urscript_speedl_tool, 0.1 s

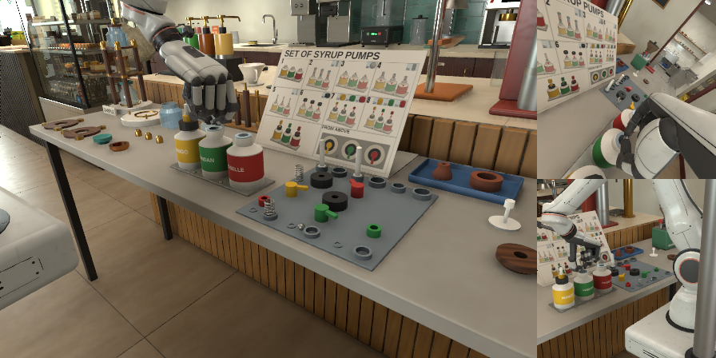R -138 218 791, 1 100 0, 87 -1 -50, 0, tips 24 51 154, 26 80 156, 10 63 91, -14 60 81, -31 59 74. Base. Camera 338, -2 41 91, 100 4 0

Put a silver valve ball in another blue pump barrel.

speedl(in_tool([0.000, -0.003, 0.015, -0.09, 0.00, 0.00]), a=5)
rq_move(255)
set_thumb([0.000, 0.000, 0.000])
set_index([0.000, 0.000, 0.000])
set_middle([0.000, 0.000, 0.000])
set_ring([0.000, 0.000, 0.000])
set_little([0.000, 0.000, 0.000])
set_base([0.000, 0.000, 0.00])
